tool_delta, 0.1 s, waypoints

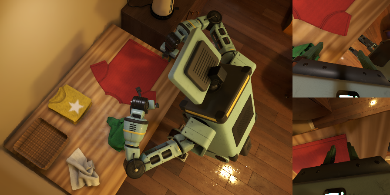R 271 1352 830, 1 100 0, 84 -1 -54, 36. L 133 1269 451, 28 93 26, 96 -29 1, 110. Base. Camera 1412, 9 92 37, 100 -10 0

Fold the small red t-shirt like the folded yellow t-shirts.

R500500499500500498500 L537529528508485535500 B500499500
